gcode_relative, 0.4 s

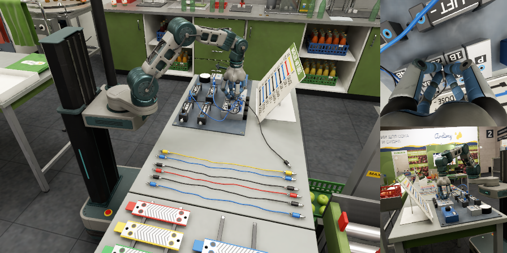R 583 170 916, 0 0 -100, 94 35 0, 21, tips 0 -19 157, 14 0 154, 0 21 158, -17 0 157. Base. Camera 571 -1043 1584, -14 80 -59, 99 17 -1

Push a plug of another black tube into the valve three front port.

G91 G1 X9.7 Y15.7 Z0.0 A0.0 B0.0 C-25.1 S6.5
